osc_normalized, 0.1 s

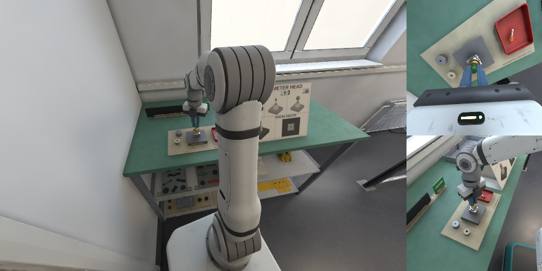R 540 -41 113, -1 0 -100, -58 -81 1, 12. Camera 1 121 560, 68 -26 -68, -35 -94 0

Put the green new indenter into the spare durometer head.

[-0.001, 0.000, -0.010, 0.000, 0.000, 0.000, 0.99]
